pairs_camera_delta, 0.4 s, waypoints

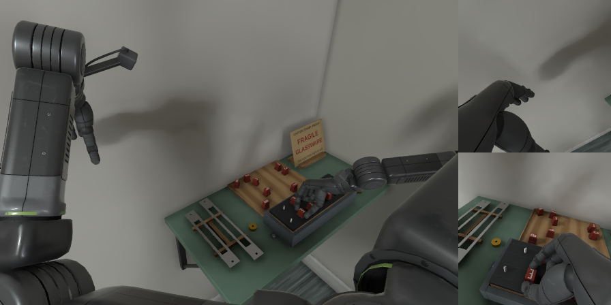R 225 176 861, -39 88 28, -56 -47 68, 12, tips 16 28 125, 17 65 126, 7 45 63, -10 43 56, -22 42 51. L -278 -16 547, 0 83 56, 61 44 -66, 96, tips 15 12 123, 21 -106 124, 4 -106 125, -13 -107 122, -28 -104 102. Base. Camera 704, 0 -83 -56

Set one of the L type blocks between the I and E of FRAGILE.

R: position x=-13 y=-43 z=-5 rotation rx=+3.3 ry=+0.4 rz=-4.7 grip=+3 thumb thumb_x=-1 thumb_y=-2 thumb_z=+0 index index_x=-1 index_y=+3 index_z=+0 middle middle_x=+0 middle_y=-1 middle_z=+7 ring ring_x=+0 ring_y=-4 ring_z=+8 little little_x=+0 little_y=-3 little_z=+8 | L: position x=+0 y=+0 z=+0 | base forward=+0 left=+0 turn_left=+0.0
